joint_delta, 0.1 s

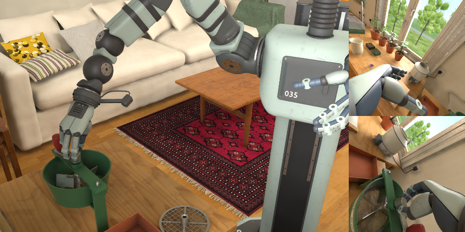R joints 147 17 -35 99 -32 -2 -38, 549 -430 189, 18 -15 -97, 96 22 14, 15, tips 13 24 104, 20 52 105, 5 52 105, -8 36 47. L joints 146 40 79 133 61 12 76, 460 37 381, 41 -83 -38, -80 -53 27, 81, tips 13 10 103, 18 -89 104, 3 -89 105, -11 -90 102. Torso joints 647. Base. Camera 1082 90 668, -79 -39 -47, -45 89 0

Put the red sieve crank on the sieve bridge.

R502499499501500499500486t500502500i500499500m500499500r500500500 B500500500
